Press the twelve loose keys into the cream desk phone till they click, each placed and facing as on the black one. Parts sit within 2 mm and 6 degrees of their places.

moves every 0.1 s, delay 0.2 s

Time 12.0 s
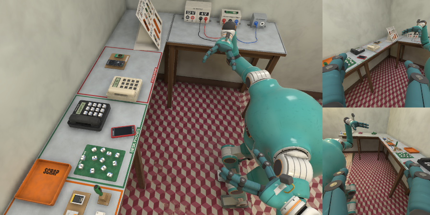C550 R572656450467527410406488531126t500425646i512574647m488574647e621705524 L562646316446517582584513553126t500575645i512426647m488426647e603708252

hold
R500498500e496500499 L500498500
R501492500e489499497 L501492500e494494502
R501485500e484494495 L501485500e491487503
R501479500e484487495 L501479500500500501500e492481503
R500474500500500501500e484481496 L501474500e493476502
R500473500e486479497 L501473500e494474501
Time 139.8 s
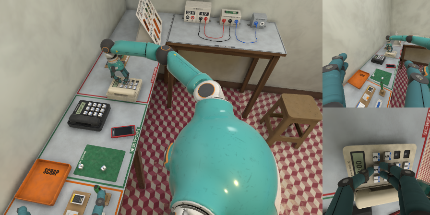C550 R443704472516599498598484486010t500487645i512514646m488514646e506648455 L449613278469517593595513529126t500575645i512426647m488426647e469677211

Rt500498500i500501500m500501500
R499501500t500497500i500503500m500503500
Rt500495500i500504500m500504500
hold
Rt500498500
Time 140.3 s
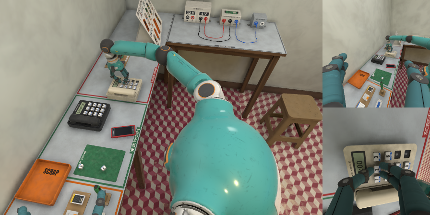C550 R442704472516599498598484486012t500486645i512515646m488515647e506648455 L449613278469517593595513529126t500575645i512426647m488426647e469677211

Ri500502500
Ri500501500
R500498500i500499500
R501495500t500499501i500498500
R505493500500500502500t500498500
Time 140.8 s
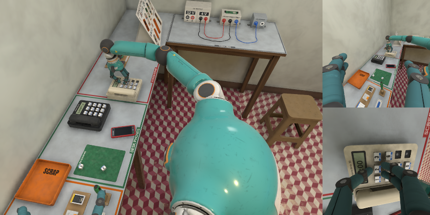C550 R442705472516599498598484486018t500484645i512519646m488518647e506648455 L449613278469517593595513529126t500575645i512426647m488426647e469677211

R510494499501500504500t500498500
R513497499501500505500
R513500498500499505500
R508502498i500501500
R503505499500500501500
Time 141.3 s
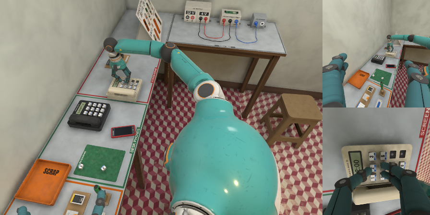C550 R446702472511599499598489486019t500481645i512517646m488518647e513646459 L449613278469517593595513529126t500575645i512426647m488426647e469677211

R499507500
R500509500
R501509500t500498501
Rt500497502
hold
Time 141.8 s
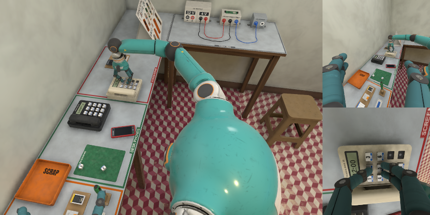C550 R447703471507600499599493486018t500483644i512518646m488518647e517646461 L449613278469517593595513529126t500575645i512426647m488426647e469677211

Rt500496503
Rt500494503i500501501m500501500
R502501499t500493503
R501495497499499498500i500501500
R499487487499493499500t500494502
R497480475499486500500t500498500
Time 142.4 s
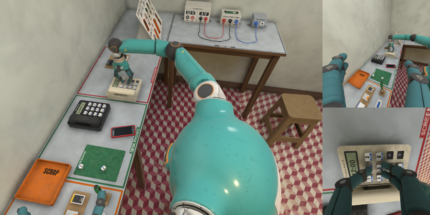C550 R448703471508600499599492486021t500481646i512519647m488519647e518646461 L449613278469517593595513529126t500575645i512426647m488426647e469677211

R496481463499479501500t500502499
R496487455498473501500
R495493446497468501500
R494498439497465501500
R494500431497461501500e480502491
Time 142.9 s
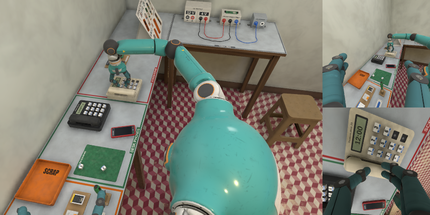C550 R446695453507600500597494523023t500479646i512519646m488519647e517643461 L449613278469517593595513529126t500575645i512426647m488426647e469677211

R494500427497459501500
R493500424497457501500
R493500423497456502500
R493500422497455502500
R493500422497456501500
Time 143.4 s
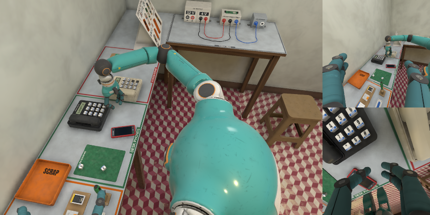C550 R443694414505600500553497585023t500479646i512519646m488519647e505646455 L449613278469517593595513529126t500575645i512426647m488426647e469677211

R493500423498456501500
R494500426499458502500
R495500431498460502500
R495502437498463501500
R495506443499467501500
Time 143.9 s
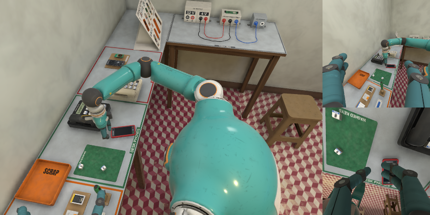C550 R440694372502600500474500596023t500479646i512519646m488519647e483649435 L449613278469517593595513529126t500575645i512426647m488426647e469677211

R496512449499471501500
R497519460499477501500
R497524470499483501500
R498523484500491501500
R500519495500497501500
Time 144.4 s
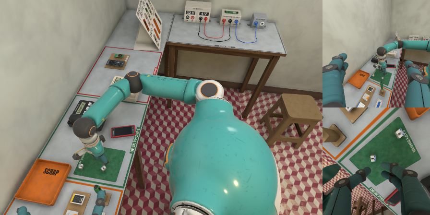C550 R437701345501600500427501569023t500479646i512519646m488519647e471651412 L449613278469517593595513529126t500575645i512426647m488426647e469677211

R500511500
hold
hold
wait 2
R500504501500501500500
R500509502500502500500
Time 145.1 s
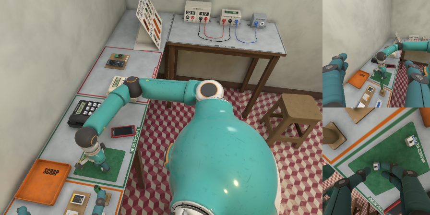C550 R437707342500600500424500565023t500479646i512519646m488519647e471655409 L449613278469517593595513529126t500575645i512426647m488426647e469677211

R500510502
R500508500
R500506500
R500504500t500506499i500496500m500496500
R500502500m500495500
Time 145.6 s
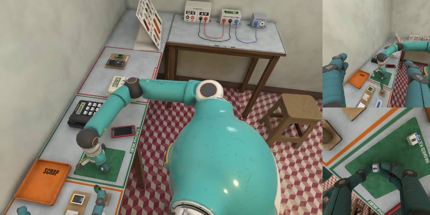C550 R437711343500600500425500566023t500479646i512519646m488519647e471657409 L449613278469517593595513529126t500575645i512426647m488426647e469677211

Rt500506500i500495500m500495500
Rt500505500i500495500m500495500
Rt500499500i500495500m500499500
Rt500503499i500498499m500497499
R500498502500501500500t500505497i500498498m500496498
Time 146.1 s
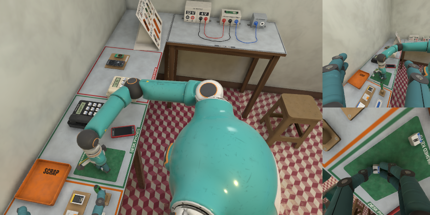C550 R437712343500600500425500566013t500485646i512515647m488515647e471658409 L449613278469517593595513529126t500575645i512426647m488426647e469677211

R502484512500507500500t500506498i500499499
R504469524500514501500t500506498i500497499
R506466536500520502500m500496499
R507470545500524501500
R508477554500529501500
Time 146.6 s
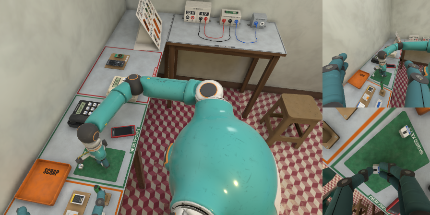C550 R438705348499600500432499574012t500485645i512515646m488514647e473655414 L449613278469517593595513529126t500575645i512426647m488426647e469677211

R510483560500533502500
R511491566499537502500
R512497570499539502500
R512500575499541502500
R513500576498542503500
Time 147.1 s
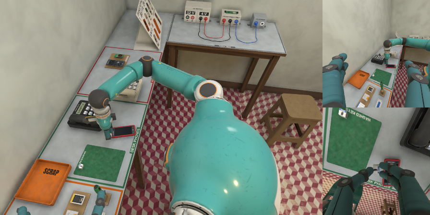C550 R443694378495600500483499599012t500485645i512515646m488514647e487649439 L449613278469517593595513529126t500575645i512426647m488426647e469677211

R513500576498542503500
R513500578498543503500e557485529
R513500576497542503500
R513500575497541503500
R512500571496539504500
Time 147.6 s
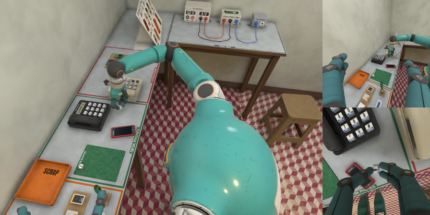C550 R449694420490600501559505580012t500485645i512515646m488514647e517645461 L449613278469517593595513529126t500575645i512426647m488426647e469677211

R511499568496537504500
R510500562497534503500
R509503557497531502500
R508509548497526502500
R507514539497521502500
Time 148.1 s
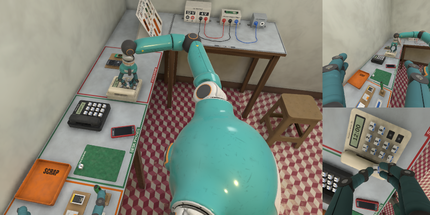C550 R456694458485599502597514520012t500485645i512515646m488514647e539638466 L449613278469517593595513529126t500575645i512426647m488426647e469677211

R505516527498515502500
R503514515499509501500
R501508506
R500503502
R500501501501500500500
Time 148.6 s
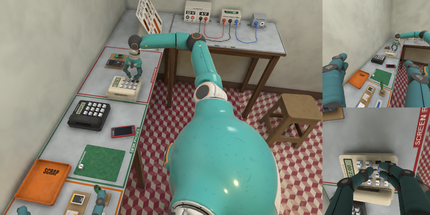C550 R459701477483598502597517484012t500485645i512515646m488514647e543638466 L449613278469517593595513529126t500575645i512426647m488426647e469677211

hold
R500500499
hold
hold
hold
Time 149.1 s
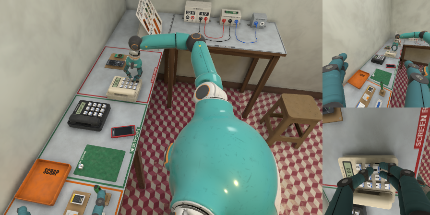C550 R459702477483598503597517484012t500485645i512515646m488514647e543638466 L449613278469517593595513529126t500575645i512426647m488426647e469677211

R500500499500499501500
R500502498500498501500
R500503498
R500505499499499500500
R500506500
R500505500
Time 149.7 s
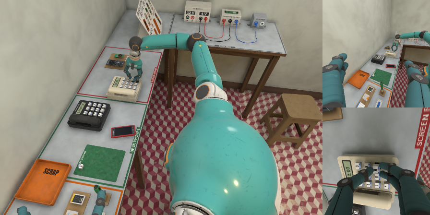C550 R459702476482598503597518485012t500485645i512515646m488514647e543638466 L449613278469517593595513529126t500575645i512426647m488426647e469677211

R500504500
hold
R502501500
Rt500503499i500497499m500497499
R502500500t500501500i500499500m500499500
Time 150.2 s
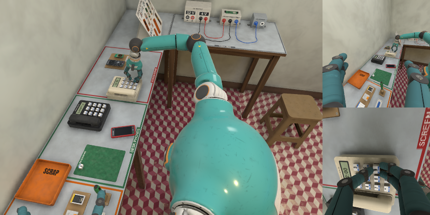C550 R459705476482598502597518486012t500485645i512515646m488514647e543639466 L449613278469517593595513529126t500575645i512426647m488426647e469677211

Rt500499500i500501500m500501500
R500500500t500498500i500502500m500502500
Rt500497500i500503500m500503500
hold
Ri500501500m500502500
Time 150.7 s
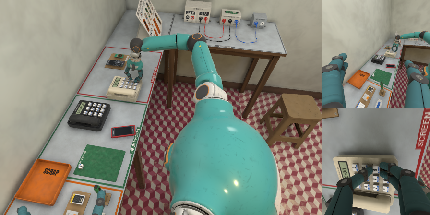C550 R460705476482598502597518486015t500484646i512516647m488515647e544639467 L449613278469517593595513529126t500575645i512426647m488426647e469677211

Rt500499500
hold
R500498500
R500495500500500499500t500499500
R502494499499500493500
R505494498498499486500
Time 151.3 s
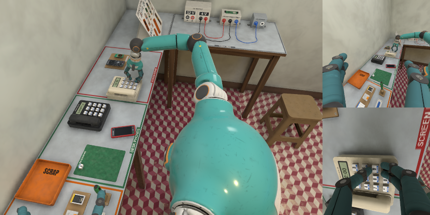C550 R460704476482598502597518486019t500482646i512518647m488518647e544639466 L449613278469517593595513529126t500575645i512426647m488426647e469677211

R506497499498499483500e473506497
R505500499498500483500e472507496
R503503499499500489500
R502507499
R501506500
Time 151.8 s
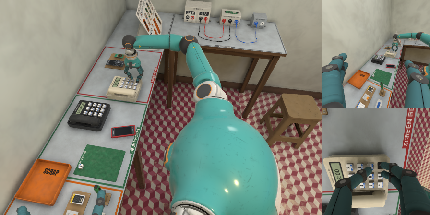C550 R462702476505600499599495486020t500481646i512518647m488518647e533641465 L449613278469517593595513529126t500575645i512426647m488426647e469677211

R501508500
R501508500
hold
R502508500t500498501
Rt500497502
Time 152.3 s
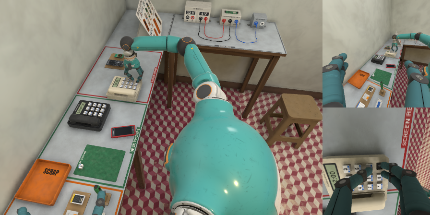C550 R462703476507600499599493487018t500483644i512518647m488518647e532643465 L449613278469517593595513529126t500575645i512426647m488426647e469677211

R502506500t500493502i500503500m500503500
R502501500t500492502
R501495498t500492502i500503500
R496486489499497500500t500493502
R491480478499493500500t500498501
R487482467499489500500t500502500
R483487459499486501500t500503499
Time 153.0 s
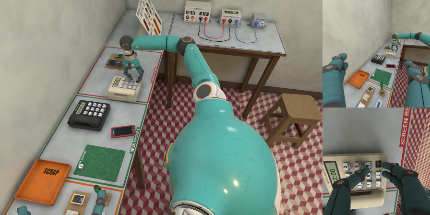C550 R462701474508600499599492488028t500475646i512521647m488521647e532642465 L449613278469517593595513529126t500575645i512426647m488426647e469677211

R480493452499484501500
R478498446499482501500
R476500440498480501500
R475500435498478501500
R473500432498477502500
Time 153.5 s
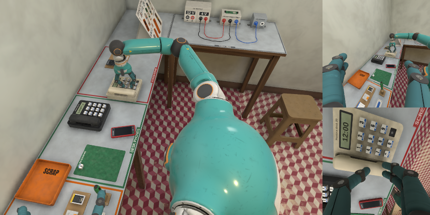C550 R453694450507600500599493515026t500478646i512521647m488521647e522643463 L449613278469517593595513529126t500575645i512426647m488426647e469677211

R472501429498477502500
R472501428499476502500e453505469
R471501428499476502500
R471500427498476502500
R472500429499476501500
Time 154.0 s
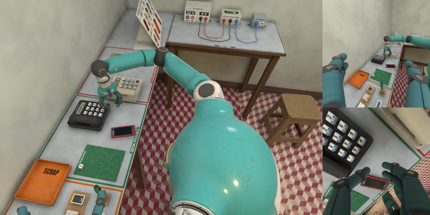C550 R438695413504600500583496556026t500478646i512521647m488521647e499648451 L449613278469517593595513529126t500575645i512426647m488426647e469677211

R473500431499477501500
R475500434499479502500
R477501439499480502500
R478501443499481502500
R480506450500483502500
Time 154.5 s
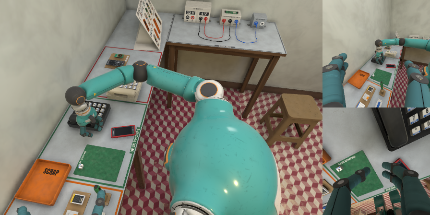C550 R423695375503600500551499586026t500478646i512521647m488521647e477649424 L449613278469517593595513529126t500575645i512426647m488426647e469677211

R483512456500485502500
R486520465499488501500
R489524474499491501500
R495523485
R499519495
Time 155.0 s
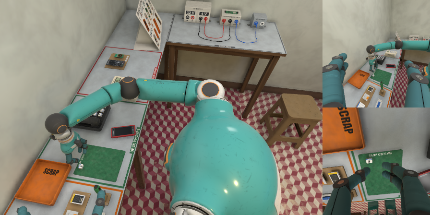C550 R413700348501600500523500597026t500478646i512521647m488521647e468649399 L449613278469517593595513529126t500575645i512426647m488426647e469677211

R500511501
R500504501500500500500
hold
hold
hold
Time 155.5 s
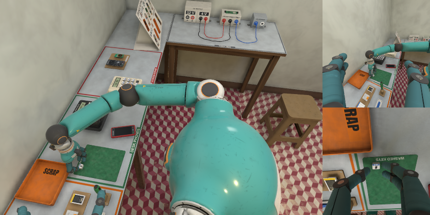C550 R411708345500600500519500598026t500478646i512521647m488521647e468652394 L449613278469517593595513529126t500575645i512426647m488426647e469677211

hold
R500504500
R500509499
R500511499
R500509499
R501507500
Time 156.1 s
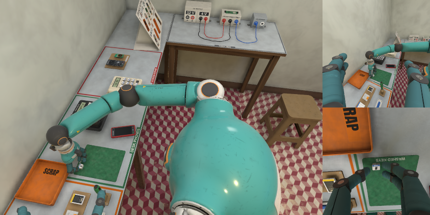C550 R411709345500600500519500598026t500478646i512521647m488521647e468653394 L449613278469517593595513529126t500575645i512426647m488426647e469677211

R501504500t500504500i500496500m500495500
Rt500505500i500495500m500494500
Rt500505500i500495500m500494500
Rt500505500i500495500m500494500
Rt500501500i500495500m500494500
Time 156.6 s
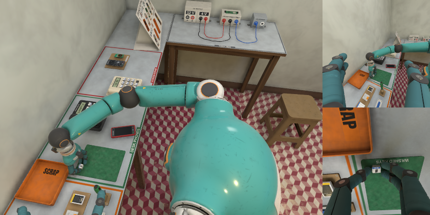C550 R411712344500600500519500598020t500481646i512518647m488518647e468655394 L449613278469517593595513529126t500575645i512426647m488426647e469677211

Rt500503499i500498499m500497499
R500498502500501500500t500505498i500497499m500496498
R504485511500508500500m500497498
R509470522499515500500t500507498i500496499m500495498
R513466534499522500500
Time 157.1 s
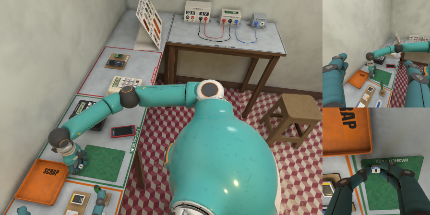C550 R412712345500600500519500598016t500482646i512516647m488514647e468655394 L449613278469517593595513529126t500575645i512426647m488426647e469677211

R516470542499528500500
R519477549498533499500
R522483554498538499500
R525491560498541498500
R526497564497544498500
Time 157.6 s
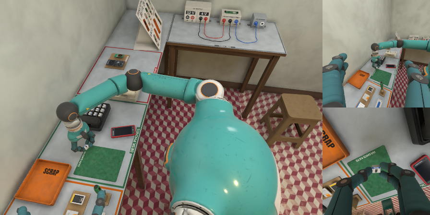C550 R419697364499600497560503580015t500483646i512516647m488514647e473649417 L449613278469517593595513529126t500575645i512426647m488426647e469677211

R528500568497547497500
R529500571497549496500
R530500572497549496500
R530500572497549496500
R530500573497550495500
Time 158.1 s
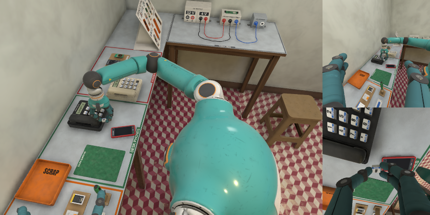C550 R434694399498600492600502507015t500483646i512516647m488514647e495650447 L449613278469517593595513529126t500575645i512426647m488426647e469677211

R529500571497549495500
R528500568497547494500
R526499565497544494500
R525499561498541494500
R523500557498539495500
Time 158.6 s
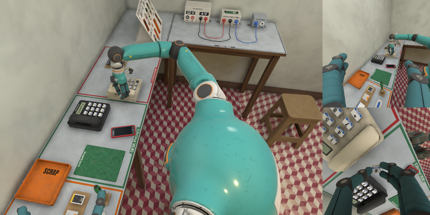C550 R450694438498599487565492425015t500483646i512516647m488514647e524645463 L449613278469517593595513529126t500575645i512426647m488426647e469677211

R521501550498534495500
R518503544498529495500
R515509537499524496500
R511515527499518497500
R506515515500510498500
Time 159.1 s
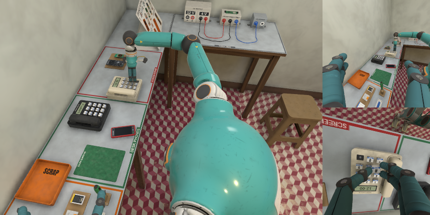C550 R462695468498599484501484401015t500483646i512516647m488514647e538640466 L449613278469517593595513529126t500575645i512426647m488426647e469677211

R502513505500503500500
R500508500
R500504499500500500500
hold
hold
